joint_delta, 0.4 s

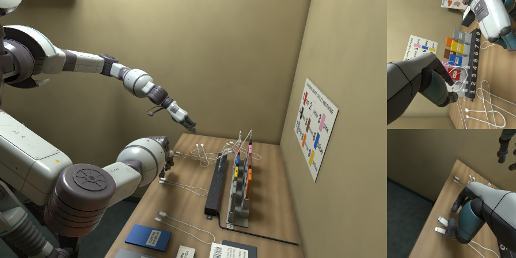R joints 75 29 -95 101 55 -41 12, 572 110 36, -1 0 -100, 38 92 -1, 9, tips 24 38 133, 26 79 135, 8 54 93. L joints 73 66 -81 113 32 -26 1, 713 261 203, 63 15 -77, -42 89 -17, 10, tips 21 -36 153, 23 -80 155, 9 -55 93. Torso joints 542. Base. Camera 611 -797 718, 9 89 -44, 100 -10 2

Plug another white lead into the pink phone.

R443498521538363455635499t500501500i500500500m500500500 L501500500500501500499499t500501500i500499500m500500500 B500500500
